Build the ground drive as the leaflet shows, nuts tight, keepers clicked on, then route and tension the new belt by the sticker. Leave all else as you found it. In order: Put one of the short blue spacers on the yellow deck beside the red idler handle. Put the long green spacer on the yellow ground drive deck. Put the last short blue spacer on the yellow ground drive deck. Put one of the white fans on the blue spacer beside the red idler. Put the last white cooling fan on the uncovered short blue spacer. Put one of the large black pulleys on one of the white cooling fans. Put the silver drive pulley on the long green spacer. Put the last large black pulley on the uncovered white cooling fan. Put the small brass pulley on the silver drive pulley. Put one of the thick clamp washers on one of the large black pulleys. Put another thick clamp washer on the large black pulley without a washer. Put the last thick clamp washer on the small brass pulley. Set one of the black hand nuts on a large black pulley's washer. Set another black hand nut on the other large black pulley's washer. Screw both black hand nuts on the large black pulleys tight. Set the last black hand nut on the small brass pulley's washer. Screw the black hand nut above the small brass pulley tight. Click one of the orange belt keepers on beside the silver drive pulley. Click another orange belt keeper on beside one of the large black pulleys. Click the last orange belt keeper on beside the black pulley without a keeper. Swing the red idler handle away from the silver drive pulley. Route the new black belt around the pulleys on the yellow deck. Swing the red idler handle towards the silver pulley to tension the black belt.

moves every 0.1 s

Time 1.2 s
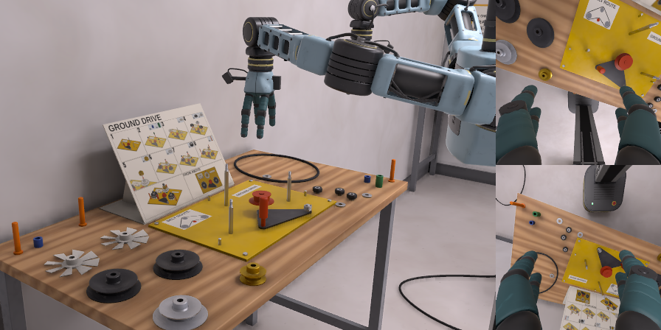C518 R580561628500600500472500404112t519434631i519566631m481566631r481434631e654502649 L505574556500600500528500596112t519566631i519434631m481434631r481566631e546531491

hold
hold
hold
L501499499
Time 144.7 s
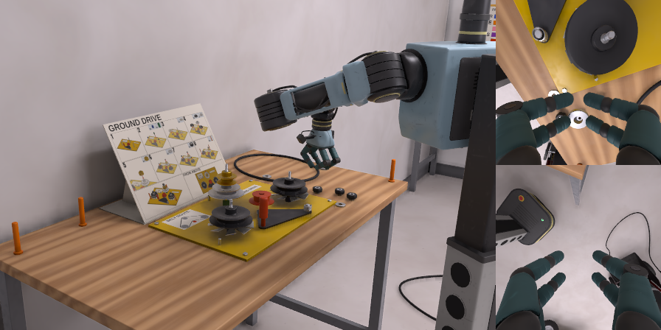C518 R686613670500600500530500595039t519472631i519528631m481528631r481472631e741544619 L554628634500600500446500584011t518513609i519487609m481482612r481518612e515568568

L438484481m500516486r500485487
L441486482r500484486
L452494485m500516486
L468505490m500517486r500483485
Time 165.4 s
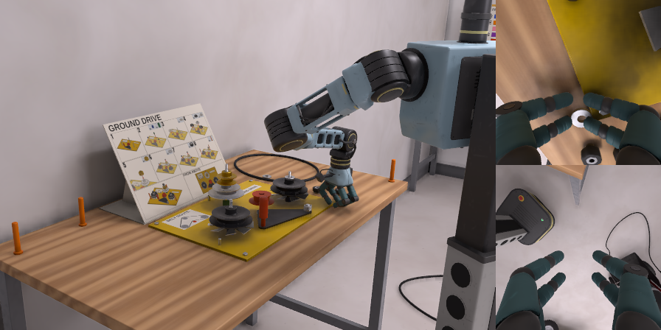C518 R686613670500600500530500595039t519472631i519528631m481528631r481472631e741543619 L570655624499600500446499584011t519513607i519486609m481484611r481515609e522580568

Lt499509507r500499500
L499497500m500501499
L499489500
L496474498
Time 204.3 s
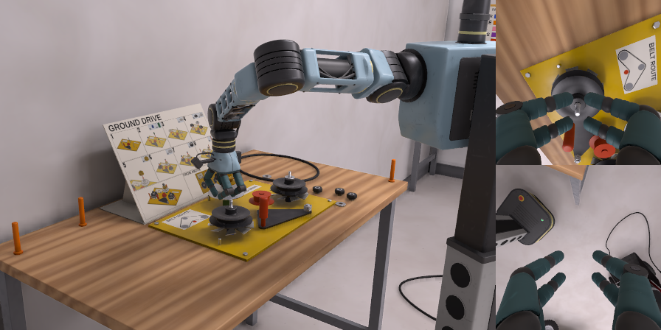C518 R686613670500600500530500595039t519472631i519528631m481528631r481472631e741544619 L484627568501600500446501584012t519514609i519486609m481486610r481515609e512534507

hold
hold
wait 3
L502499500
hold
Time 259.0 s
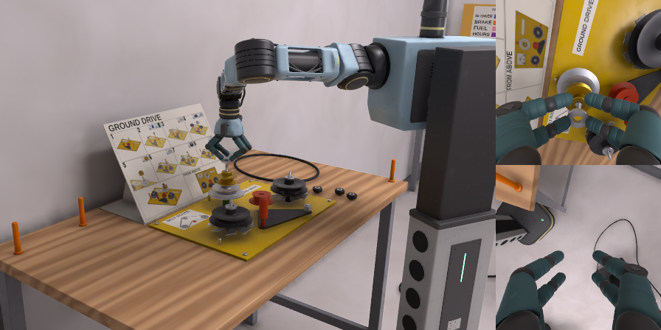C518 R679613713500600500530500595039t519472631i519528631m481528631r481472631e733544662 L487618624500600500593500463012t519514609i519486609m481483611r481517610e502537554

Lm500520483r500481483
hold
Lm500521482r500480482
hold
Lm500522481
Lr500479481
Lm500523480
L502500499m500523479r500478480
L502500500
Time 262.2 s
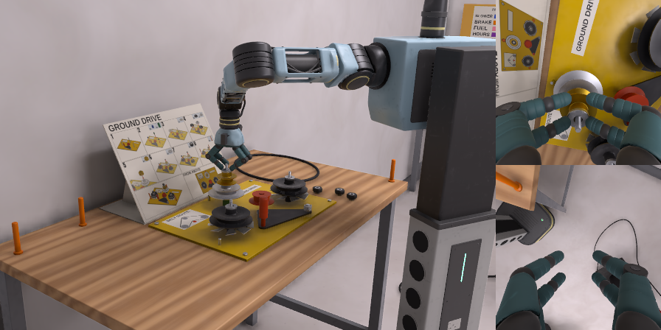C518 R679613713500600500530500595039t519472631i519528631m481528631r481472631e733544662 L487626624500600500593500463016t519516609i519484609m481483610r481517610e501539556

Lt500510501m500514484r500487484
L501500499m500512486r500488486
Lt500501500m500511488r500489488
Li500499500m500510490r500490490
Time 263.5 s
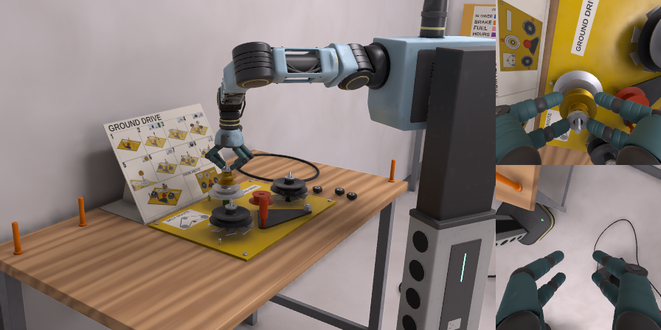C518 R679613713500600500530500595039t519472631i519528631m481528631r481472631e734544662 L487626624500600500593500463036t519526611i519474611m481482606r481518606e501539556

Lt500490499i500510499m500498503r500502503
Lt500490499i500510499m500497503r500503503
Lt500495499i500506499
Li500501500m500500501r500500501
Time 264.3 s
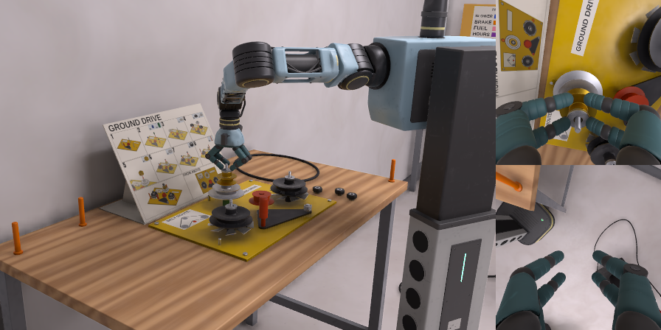C518 R679613713500600500530500595039t519472631i519528631m481528631r481472631e733544662 L487626624500600500593500463011t519514609i519486608m481482609r481517609e501539556

Lt500491492i500515488m500517487r500483487
Lt500489490i500517485m500520483r500480483
Lt500504503i500494504m500504500r500496500
Lm500505500
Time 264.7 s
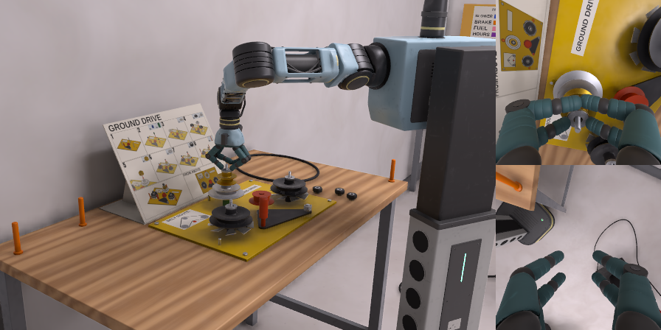C518 R679613713500600500530500595039t519472631i519528631m481528631r481472631e733544662 L487626624500600500593500463000t519510606i519494604m481482610r481517610e501539556

L500501499m500506499r500495499
hold
Lm500507498r500494498
Lr500493498
Lm500508497r500492497
hold
Lm500509496r500491496
Lm500510495
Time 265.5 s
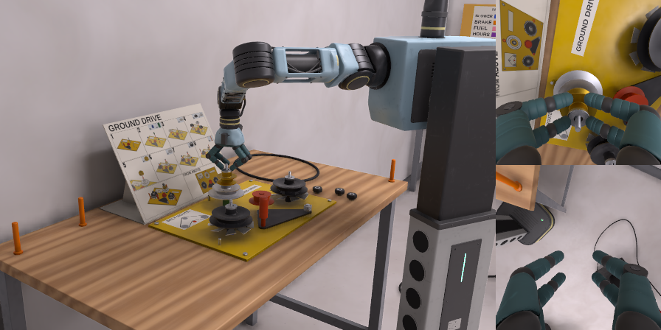C518 R679613713500600500530500595039t519472631i519528631m481528631r481472631e733544662 L487625624500600500593500463012t519514609i519486609m481483611r481517611e501539556

Lt500512501i500488501m500498497r500503497
Lt500512502i500488502m500495498r500505498
Lm500494498r500506498
Lm500493500r500507500
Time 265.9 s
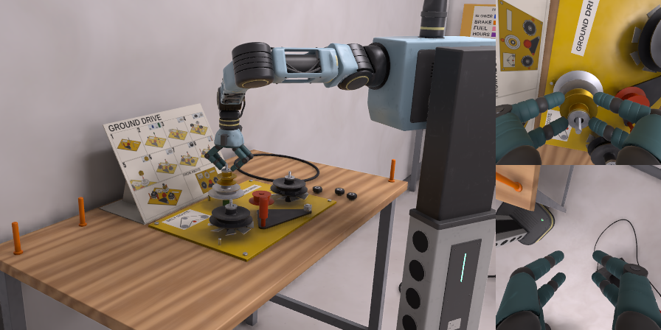C518 R678613713500600500530500595039t519472631i519528631m481528631r481472631e733544662 L487626624500600500593500463034t519525611i519475610m481479609r481522609e501539556

Lt500501500m500495501r500505501
Li500499500
hold
Lm500499501r500501501
Lm500499501
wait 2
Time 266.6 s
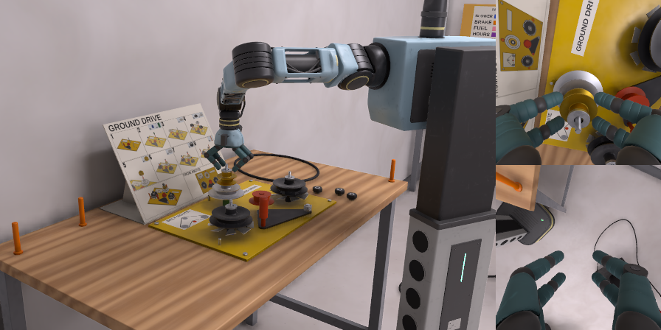C518 R679613713500600500530500595039t519472631i519528631m481528631r481472631e733544662 L487626624500600500593500463036t519526611i519474611m481474610r481526610e501539556

L501493499
L501486499
L500475499
L500467499
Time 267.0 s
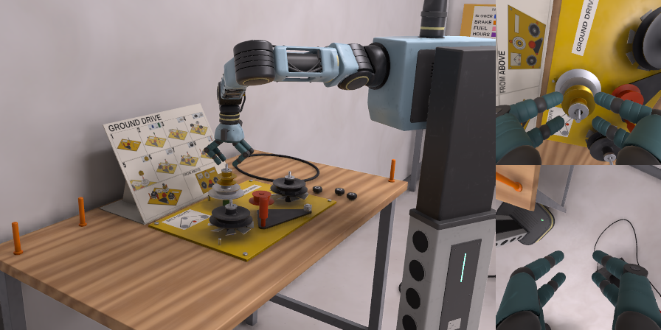C518 R679613713500600500530500595039t519472631i519528631m481528631r481472631e734544662 L487621624500600500593500463036t519526611i519474611m481474611r481526610e502538555

L501468499
L501474499
L501485499
hold
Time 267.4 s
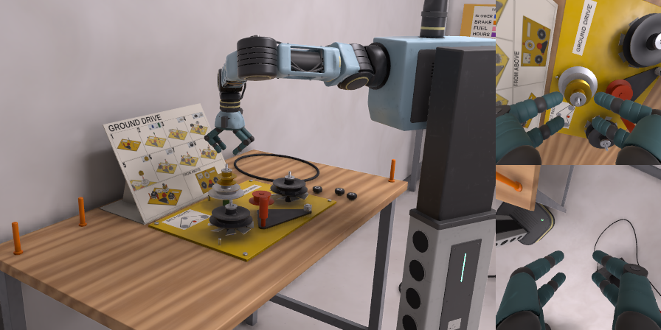C518 R679613713500600500530500595039t519472631i519528631m481528631r481472631e733544662 L487613624500600500593500463036t519526611i519474611m481474611r481526610e503535553

hold
hold
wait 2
Lt500505506i500495506m500495506r500505506
Lt500517516i500482516m500482516r500518516
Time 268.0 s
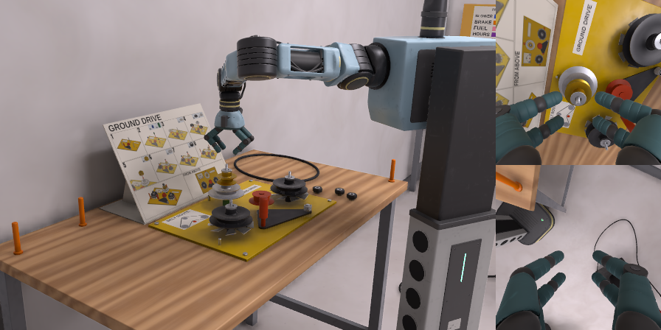C518 R679613713500600500530500595039t519472631i519528631m481528631r481472631e733544662 L487612624500600500593500463041t519529614i519472614m481472614r481528613e503535553

Lt500530519i500469520m500469520r500531520
Lt500533513i500469515m500469515r500531515
Li500475506m500475506r500525506
Lt500511501
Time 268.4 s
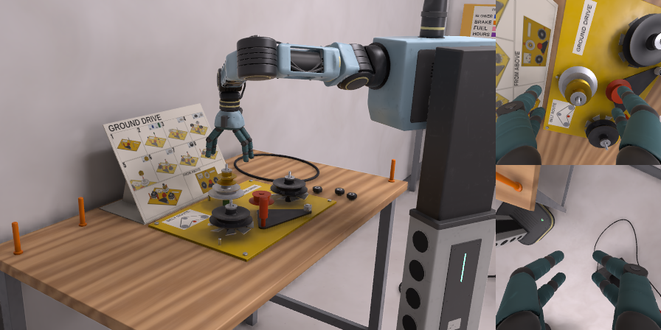C518 R679613713500600500530500595039t519472631i519528631m481528631r481472631e733544662 L487613624500600500593500463106t519563631i519440631m481440631r481560631e503535553

Lr500506500
hold
L501498499t500494500i500506500m500507500r500493500
L502492500t500488500i500512500m500513500r500487500
L506485501500499500500t500489500i500512500m500512500r500488500
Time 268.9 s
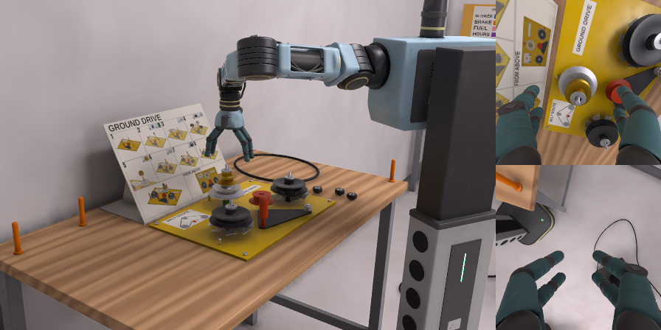C518 R679613713500600500530500595039t519472631i519528631m481528631r481472631e733544662 L487612624500600500593500463109t519562632i519437631m481437631r481562631e503535552

L518484506500490500500t500489500i500511500m500511500r500489500
L533489512500479500500t500489500i500511500m500511500r500488500
L547496517500470500500t500489500i500511500m500512500r500488500
L555502520500466500500t500490500i500511500m500511500r500489500
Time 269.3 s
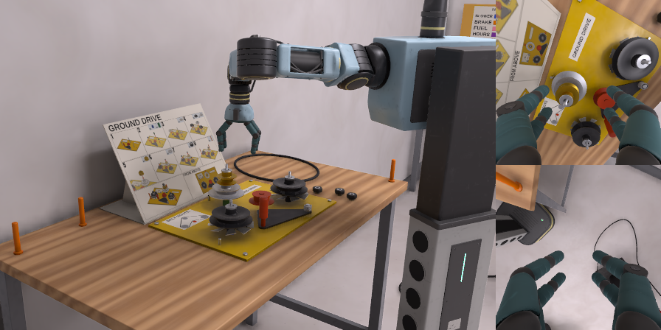C518 R679613713500600500530500595039t519472631i519528631m481528631r481472631e733544662 L496608628500600500598500482077t519546632i519453631m481453631r481546631e503535553

L559505522500464500500t500489500i500511500m500511500r500489500
L560507523501462500500t500489500i500511500m500512500r500488500
L561507523501462499500t500489500i500511500m500512500r500488500
L560507522501462499500t500496499i500506499m500505499r500495499
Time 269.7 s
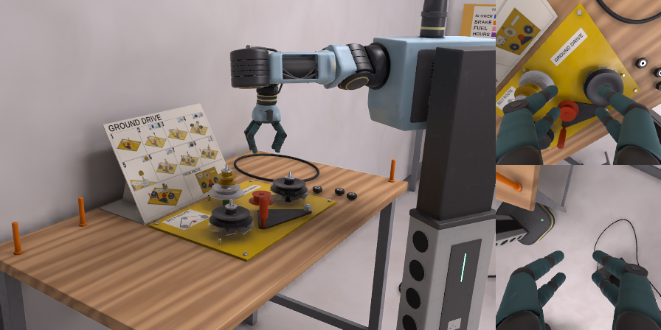C518 R679613713500600500530500595039t519472631i519528631m481528631r481472631e733544662 L517610635499600500597501525051t519533632i519465631m481467631r481533631e499543562

L560507522501462499500t500483495i500526493m500525493r500475493
L560507522500462500500t500496499i500505499m500505499r500495499e494536550
L561507523500462500500t500483495i500524492m500525492r500475492
L560507523500462500500t500506502i500492502m500492502r500509502
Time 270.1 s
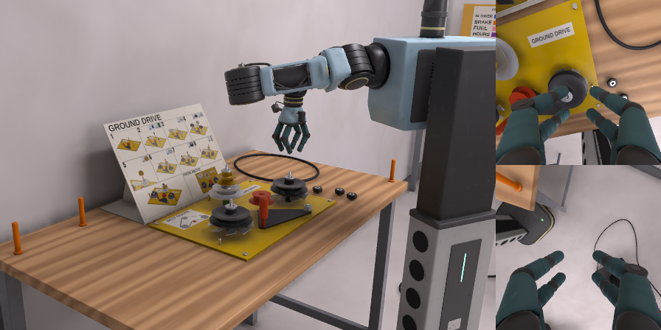C518 R679613713500600500530500595039t519472631i519528631m481528631r481472631e734544662 L538613643499600500576501565025t519522629i519480628m481481628r481518628e497555578

L557510521501462499500m500491503r500510503
L552515519501462499500i500487504m500486504
L545524516501466499500
L539533513501472500500
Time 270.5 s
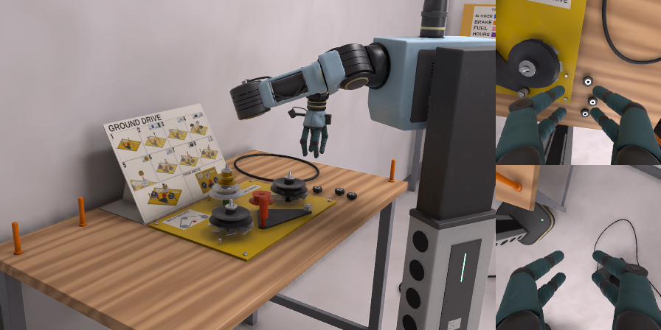C518 R679613713500600500530500595039t519472631i519528631m481528631r481472631e734544662 L554616649500600500546500589038t519528631i519473631m481474631r481526631e502568596

L530544510501483500500r500501500
L521550507
L511545503
L504535500
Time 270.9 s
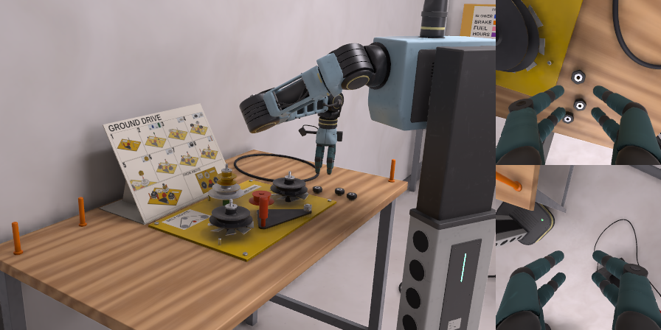C518 R679613713500600500530500595039t519472631i519528631m481528631r481472631e734544662 L565633653499600500527500596040t519528631i519472631m481472631r481528631e508578602

L500520499
L499510498
hold
L499500499500499500500
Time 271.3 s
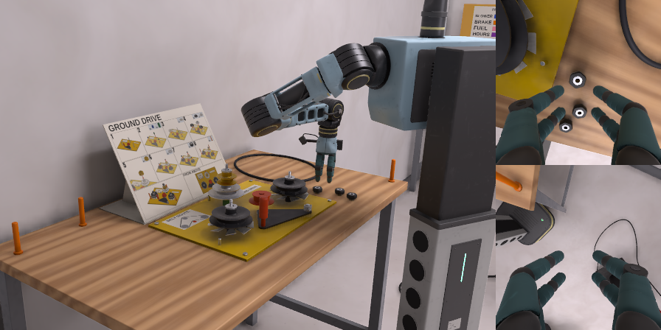C518 R679613713500600500530500595039t519472631i519528631m481528631r481472631e734544662 L565638653500600500528500596040t519528631i519472631m481472631r481528631e509579601

hold
hold
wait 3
L499500498
hold
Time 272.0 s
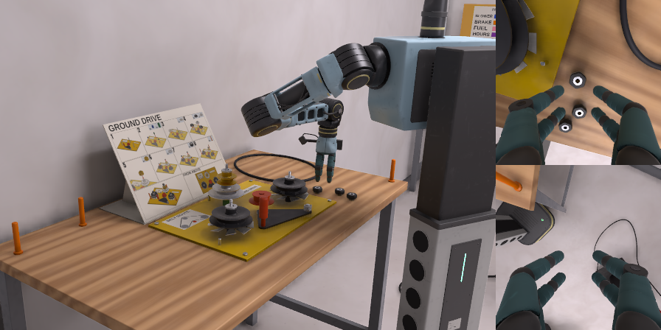C518 R679613713500600500530500595039t519472631i519528631m481528631r481472631e734544662 L565638653500600500527500596040t519528631i519472631m481472631r481528631e509579601

hold
hold
L499502499500503500500
L499504498500506500500
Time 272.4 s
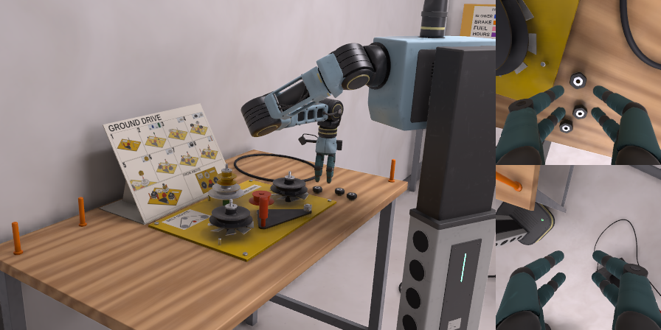C518 R679613713500600500530500595039t519472631i519528631m481528631r481472631e734544662 L565639653500600500528500596040t519528631i519472631m481472631r481528631e509579601

L498508497500511499500
L498512495500515499500
L498516495500515499500
L498519496500512500500
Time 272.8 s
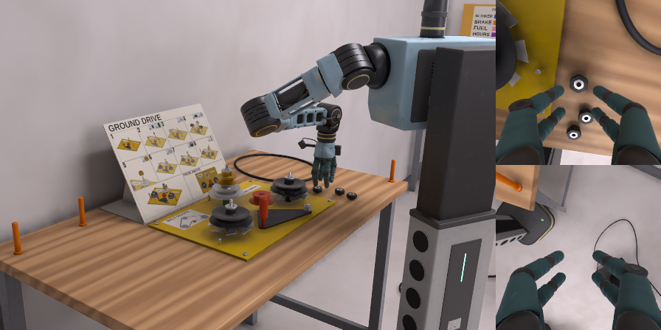C518 R679613713500600500530500595039t519472631i519528631m481528631r481472631e734544662 L564642652500600500542500591040t519528631i519472631m481472631r481528631e508579600

L499521497500508500500
L499520498
L500514499
hold
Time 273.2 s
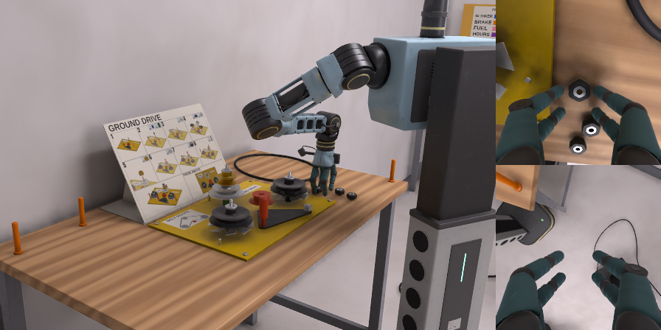C518 R679613713500600500530500595039t519472631i519528631m481528631r481472631e734544662 L564649652500600499548500588040t519528631i519472631m481472631r481528631e509580600

hold
Lt500495500i500505500m500505500r500495500
hold
Li500505500m500505500r500495500
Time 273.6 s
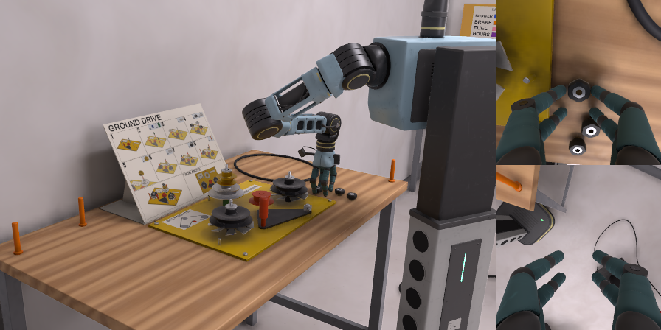C518 R679613713500600500530500595039t519472631i519528631m481528631r481472631e734544662 L564649652500600500548500588032t519524631i519476631m481476631r481524631e510581600

Lt500495500i500505500m500505500r500495500
Li500505500m500505500r500495500
Lt500499500i500502500m500501500r500498500
Lt500486495i500523491m500521491r500479491
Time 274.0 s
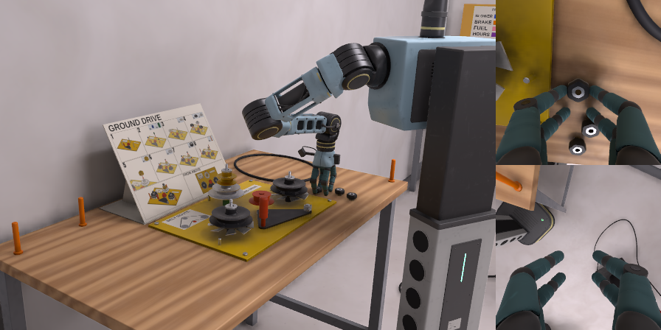C518 R679613713500600500530500595039t519472631i519528631m481528631r481472631e734544662 L564649652500600500548500588029t519522631i519477632m481480631r481520631e510581600

Lt500473487i500541476m500538477r500462477
Lt500467481i500548466m500542468r500458468
Lt500471485i500543472m500525482r500474482
Lt500475489i500539478m500520488r500479487
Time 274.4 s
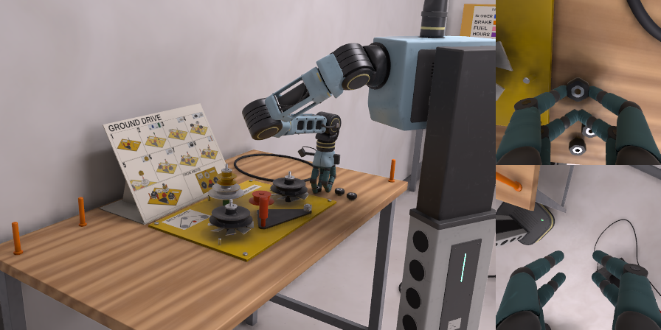C518 R679613713500600500530500595039t519472631i519528631m481528631r481472631e734544662 L564649652500600500548500588024t519519629i519479631m481495625r481505625e510581600

Lt500482494i500531485m500513494r500487494
Lt500488497i500523492m500505499r500495499
Lt500489497i500520493m500503499r500497499
Lt500489497i500519493m500502499r500498499
Lt500490498i500517495m500501500r500499500
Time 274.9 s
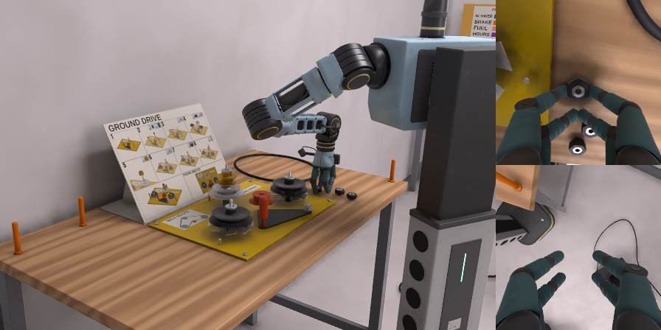C518 R679613713500600500530500595039t519472631i519528631m481528631r481472631e734544662 L564649652500600500548500588026t519521630i519479631m481494626r481506627e510581600

Lt500491498i500516495m500500501r500499500
R496500496500498500500 L500496499t500491498i500514496m500499501r500501501
R489501492500494500500 L499488498t500492498i500513496m500498501r500502501
R477504485500487500500 L496475498t500493498i500511497m500497501r500503501
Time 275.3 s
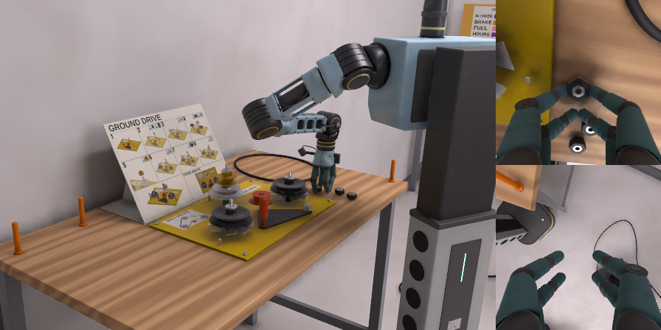C518 R678613713500600500529500596039t519472631i519528631m481528631r481472631e733544662 L564649652500600500548500588026t519521631i519479631m481493628r481507628e509580600

R464506478500479500500 L490460497t500494498i500509497m500495501r500504501
R453508471500472500500 L479452494t500495499r500504501
R446509467500468500500 L467452491t500494499i500511497m500498501r500502501
R443510465500466500500 L454459487500500500500t500491497i500515495m500504498r500496498
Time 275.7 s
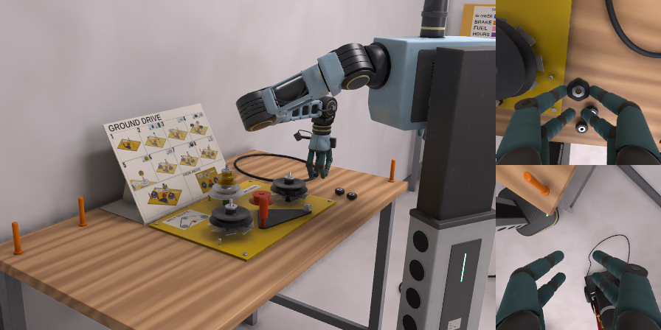C518 R663616704501600500499500600039t519472631i519528631m481528631r481472631e729544670 L558634650500600500548500588027t519522631i519478631m481488629r481511629e504573596

R442511464500466501500 L445467485t500487496i500521493m500510496r500490496
R443511463500466501500e460503539 L440474484t500486495i500522492m500511495r500489495
R443511464500466501500 L438477484t500485495i500523491m500509496r500491496
R443511464500465501500 L438479484t500487496i500521492m500505498r500495498
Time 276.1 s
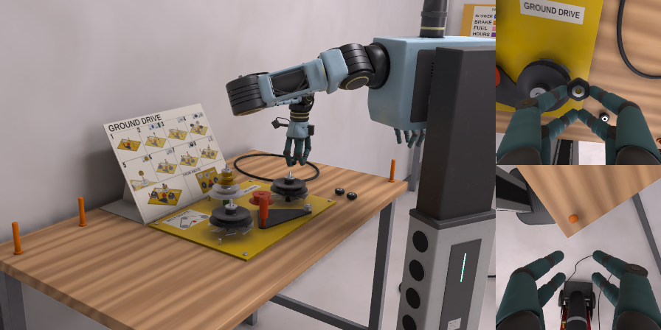C518 R646620694501600500464500593039t519472631i519528631m481528631r481472631e716546683 L541624646501600500548499588025t519521631i519479631m481494627r481506627e498560581

R443511465499465501500 L438479484t500490497i500516494m500501500r500499500
R443511464499466501500 L439479484t500494499i500510497m500495502r500505502
R443511465500466501500e434509525 L441480485500499501500t500496500i500508498m500493503r500507503
R443510465500466501500e430508519 L449482487t500496499
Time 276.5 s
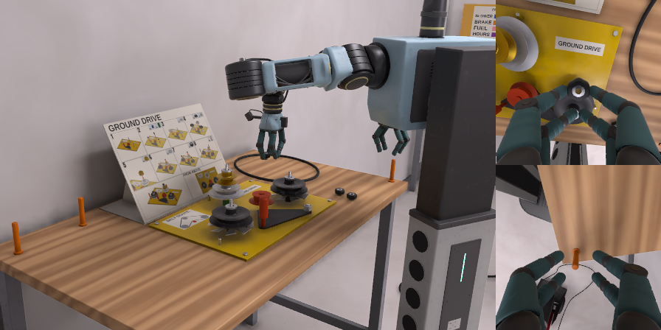C518 R626624683501600500430500571039t519472631i519528631m481528631r481472631e695549695 L520617642501600500548499588026t519521631i519479631m481491628r481508628e497548568

R443511465500466501500e429507513 L461486489i500508498
R443511465500466501500 L475491493
R444511465500466501500 L488495496
R444510465500465501500 Lt500494499
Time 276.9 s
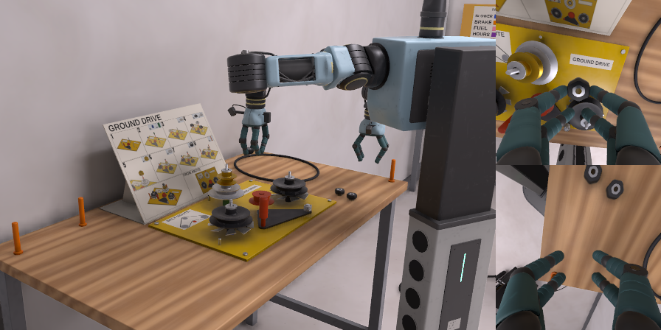C518 R605628671501600500407501537039t519472631i519528631m481528631r481472631e670552698 L507613639500600500547499588027t519522631i519478631m481487630r481513630e498544563

R443510465499465501500 Li500509497m500501499r500499499
R445511466499466501500 Li500510497
R448513469500467501500
R459516475500474501500e455509479 Li500508498r500501500
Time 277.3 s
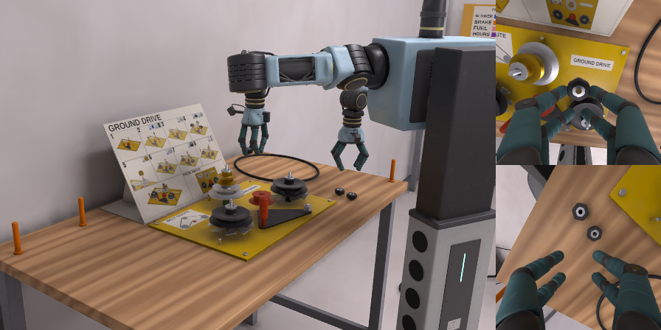C518 R586632660501600500400501497039t519472631i519528631m481528631r481472631e648556693 L506613639500600500547500588027t519522632i519479631m481488629r481512629e498544563

R474519484500484501500 Lm500499501
R488517492
R497511498
hold
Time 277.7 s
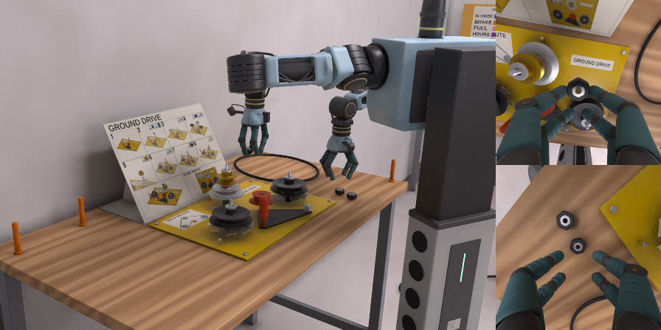C518 R576638654501600500402501478039t519472631i519528631m481528631r481472631e641559689 L506613639500600500547500588027t519521632i519478631m481487630r481513629e498545563

Lt500495499r500501501
hold
hold
hold
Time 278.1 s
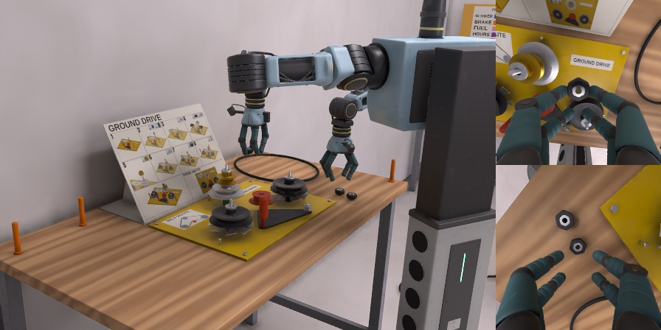C518 R576638655500600500402500478039t519472631i519528631m481528631r481472631e641559689 L506613639500600500547500588027t519522632i519478631m481487630r481514630e498544563

hold
R501499501 L503499500
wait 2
Li500507498m500499500r500501500
Lm500498500
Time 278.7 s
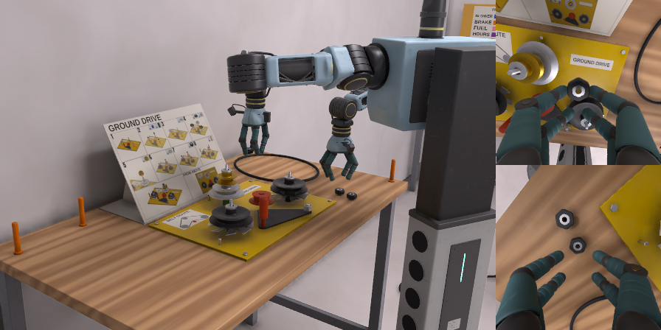C518 R576638655500600500402500478039t519472631i519528631m481528631r481472631e641559689 L506613639500600500547500588027t519522632i519478631m481486630r481514630e498545564

Lt500496498i500506498
Lt500496499
R502500499500501500500 Lt500495499i500508498m500501500r500499500
R502502499500503500500 Lt500494498i500511497m500504499r500497499
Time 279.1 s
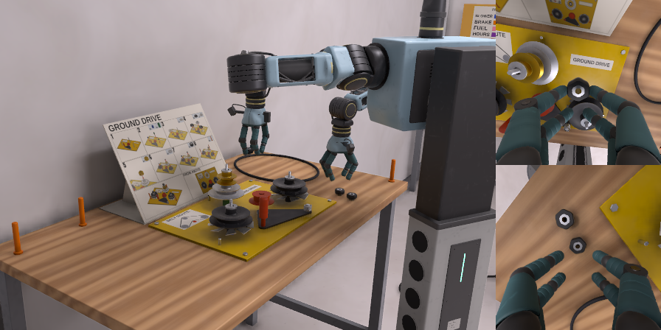C518 R576638655500600500402500479039t519472631i519528631m481528631r481472631e641559689 L506613639500600500547500588027t519521631i519478631m481485630r481514630e498545564

R503504499500507501500 Lt500492498i500513497m500506498r500495498
R504507500500511501500 Li500512497m500504499
R504509500500515501500 Lt500494498i500511497m500501499r500498499
R505510500500517500500 Li500510497m500499500r500501500
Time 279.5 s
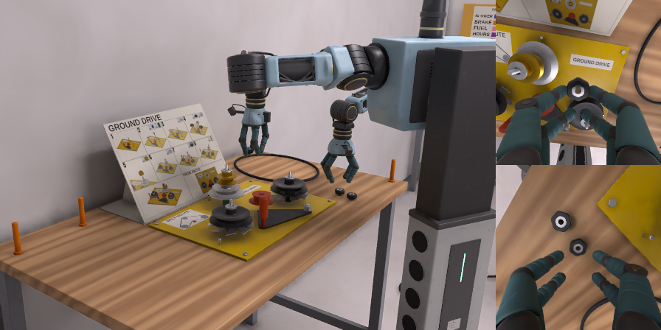C518 R577641655500600500400500492039t519472631i519528631m481528631r481472631e642561689 L506613639500600500547500588027t519521631i519478632m481489629r481510628e498545564

R504512499500516500500 Lt500495499i500508498m500497501r500503501
R504515499500513500500
R503518499 Li500510498m500499501r500501501
R502519499500504501500 Lt500494498i500510497
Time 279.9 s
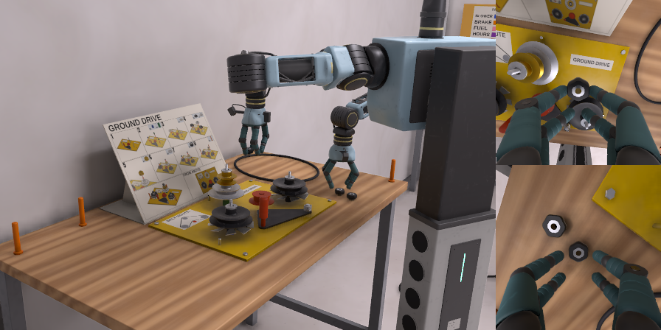C518 R578646655500600500400500506039t519472631i519528631m481528631r481472631e642564688 L506613639500600500547500588027t519521631i519478632m481487629r481513629e498545564

R501515500
R501509500 Lt500495499i500508498m500499500r500501500
hold
hold
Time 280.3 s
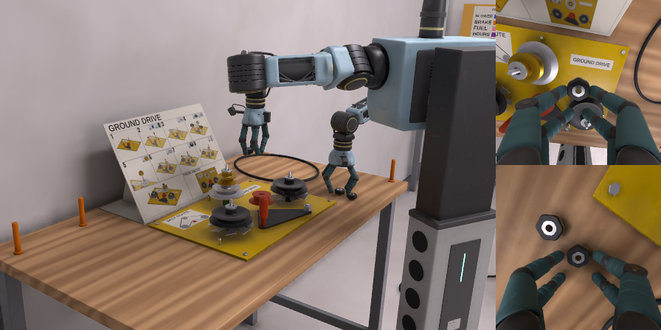C518 R578650655499600500400499507039t519472631i519528631m481528631r481472631e642567687 L506613639500600500547500588027t519522631i519478632m481487630r481513630e498545564

Rt500505500i500495500m500491500r500505500
hold
Rt500505500i500495500m500496500
Rt500505500i500495500m500496500r500504500
Ri500495500r500504500
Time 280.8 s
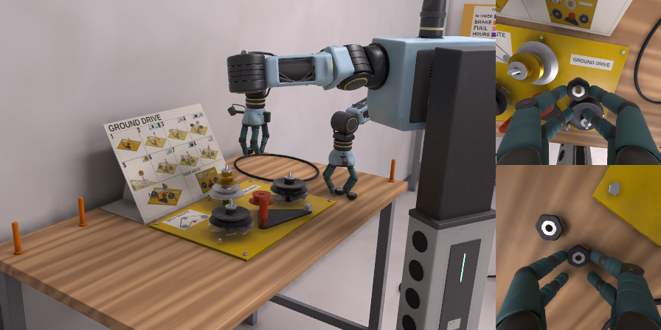C518 R578650655499600500400499507030t519478631i519523631m481521631r481477631e642567687 L506613639500600500547500588027t519522632i519478632m481486630r481514630e498545564

Rt500506498i500489497m500490497r500510497
Rt500520491i500467484m500470485r500530486
Rt500532482i500453468m500457470r500543471
Ri500454468m500466474r500535475
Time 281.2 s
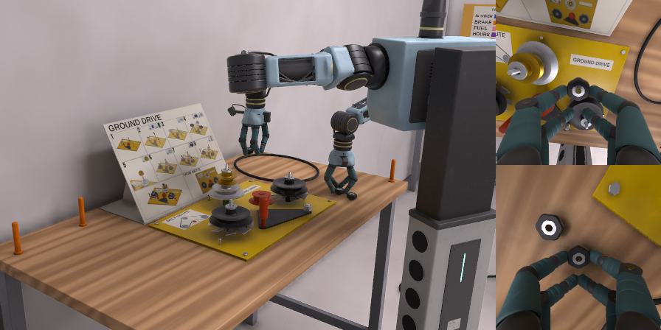C518 R578650655499600500400499507024t519481630i519521631m481504625r481494625e642567687 L506613639500600500547500588027t519522632i519478632m481486630r481514630e498545564

Rt500527487i500457474m500476484r500524484
Rt500521492i500464482m500484491r500517491
Rt500515495i500472488m500491496r500509496
Rt500509498i500481493m500499500r500501500
